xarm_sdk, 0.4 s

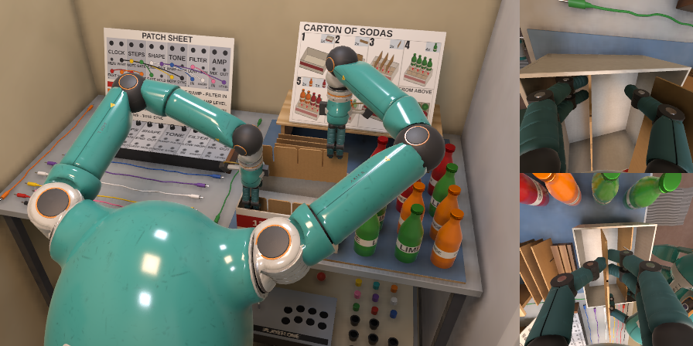R 483 -288 233, -12 -4 -99, -99 -3 12, 0, tips 0 -7 145, 12 7 146, -12 7 146. L 423 -93 104, 30 1 -95, 95 2 30, 50, tips 0 34 146, 12 -33 147, -12 -33 147. Base. Camera -503 -353 955, 75 20 -63, 25 -97 -2
right.set_servo_cartesian([483.3, -287.7, 232.7, 173.3, -1.8, -87.9])
right.set_gripper_position(0)
right.move_thumb(0.0, -7.1, 144.7)
right.move_index(11.5, 7.2, 146.4)
right.move_middle(-11.5, 6.9, 146.3)
left.set_servo_cartesian([423.1, -92.6, 104.5, 162.7, -0.1, 91.2])
left.set_gripper_position(337)
left.move_thumb(0.0, 34.4, 145.9)
left.move_index(11.5, -32.8, 146.6)
left.move_middle(-11.5, -32.8, 146.6)
base.move(0.0, 0.0, 0.0)

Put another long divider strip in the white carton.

right.set_servo_cartesian([483.9, -284.0, 223.5, 173.4, -1.8, -87.9])
right.move_thumb(0.0, 11.7, 133.6)
right.move_index(11.5, -8.6, 139.2)
right.move_middle(-11.5, -8.6, 138.9)
left.set_servo_cartesian([423.0, -92.7, 104.8, 162.7, -0.1, 91.2])
left.move_thumb(0.0, 35.1, 146.1)
left.move_index(11.5, -33.4, 147.0)
left.move_middle(-11.5, -33.4, 147.0)
base.move(-0.1, 0.0, 0.0)
